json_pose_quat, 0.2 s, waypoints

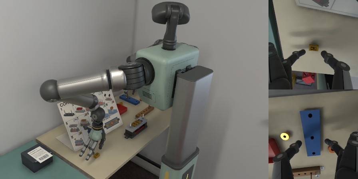R 624 -403 56, 1 -5 -100, 9 -99 5, 66, tips 0 -43 145, 23 101 131, 0 41 147, -23 102 130. L 287 239 52, -1 3 -100, 13 -99 -3, 44, tips 0 32 145, 23 -103 129, 0 -30 147, -23 -101 131. Base. Camera -600 1012 1018, 58 -69 -44, -74 -67 8
{"right": {"position": [0.624, -0.403, 0.056], "rotation": [0.026, 0.999, 0.045, 0.005], "gripper": 0.066, "thumb": [0.000, -0.043, 0.145], "index": [0.023, 0.101, 0.131], "middle": [0.000, 0.041, 0.147], "ring": [-0.023, 0.102, 0.130]}, "left": {"position": [0.287, 0.239, 0.052], "rotation": [0.015, -0.998, -0.066, 0.003], "gripper": 0.044, "thumb": [0.000, 0.032, 0.145], "index": [0.023, -0.103, 0.129], "middle": [0.000, -0.030, 0.147], "ring": [-0.023, -0.101, 0.131]}, "base": [0.000, 0.000, 0.000]}

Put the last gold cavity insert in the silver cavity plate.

{"right": {"position": [0.624, -0.404, 0.057], "index": [0.023, 0.103, 0.129], "ring": [-0.023, 0.103, 0.129]}, "left": {"position": [0.286, 0.239, 0.048], "index": [0.023, -0.102, 0.130], "ring": [-0.023, -0.103, 0.129]}}
